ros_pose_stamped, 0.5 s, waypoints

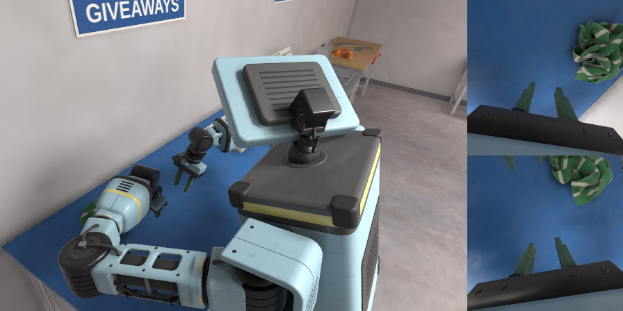R 517 -126 948, 21 27 -94, 98 -1 22, 39. L 518 36 946, 20 -27 -94, 98 0 21, 39. Base. Camera -49 571 1694, 38 -74 -56, -86 -50 8
right_pose: {position: {x: 0.5172, y: -0.1258, z: 0.9481}, orientation: {x: -0.688, y: -0.704, z: -0.174, w: 0.020}}
right_gripper: {position: 0.0388}
left_pose: {position: {x: 0.5179, y: 0.0359, z: 0.9460}, orientation: {x: 0.708, y: 0.685, z: -0.021, w: 0.170}}
left_gripper: {position: 0.0391}
base: {forward: 0.0000, left: 0.0000, turn_left: 0.000}

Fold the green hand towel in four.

right_pose: {position: {x: 0.5173, y: -0.1264, z: 0.9480}, orientation: {x: -0.688, y: -0.704, z: -0.174, w: 0.021}}
left_pose: {position: {x: 0.5180, y: 0.0352, z: 0.9460}, orientation: {x: 0.708, y: 0.685, z: -0.021, w: 0.170}}
base: {forward: 0.0000, left: 0.0201, turn_left: 0.000}
